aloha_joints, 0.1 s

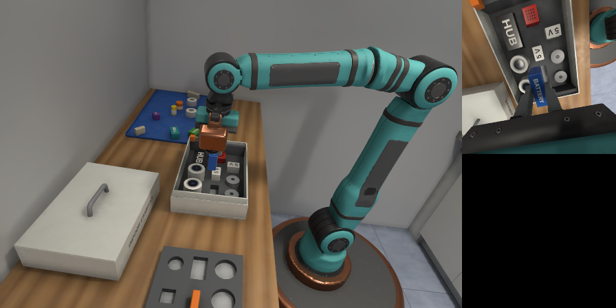R joints -23 -12 108 0 83 -79, 500 181 989, 0 -1 -100, -98 -20 0, 23. Base. Camera 322 850 1442, 16 -82 -55, -96 -26 12
[-0.394, -0.204, 1.890, -0.007, 1.456, -1.375, 0.21, 0.000, 0.000, 0.000]

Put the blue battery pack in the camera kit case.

[-0.446, -0.214, 1.930, 0.002, 1.425, -1.354, 0.16, 0.000, 0.000, 0.000]
